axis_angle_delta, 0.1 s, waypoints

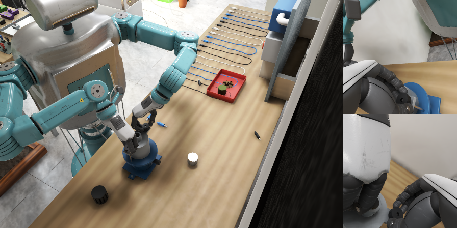R 507 -90 173, -1 0 -100, 100 -4 -1, 19, tips 15 29 124, 21 63 125, 4 64 125. L 476 14 172, 0 0 -100, 41 91 0, 18, tips 16 -30 124, 22 -63 126, 4 -64 125. Camera 1016 -354 920, -50 46 -73, 70 71 -3

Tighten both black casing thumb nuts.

right rotation: -0.11 0.08 -0.99 1.4; gripper: 2.0; thumb: 0.0 0.0 0.0; index: 0.0 0.1 0.0; middle: 0.0 0.1 0.0
left position: 0.1 0.1 0.0; rotation: 0.04 -0.23 -0.97 1.1; gripper: 2.0; thumb: 0.0 0.2 0.0; index: 0.0 -0.1 0.0; middle: 0.0 -0.1 0.0
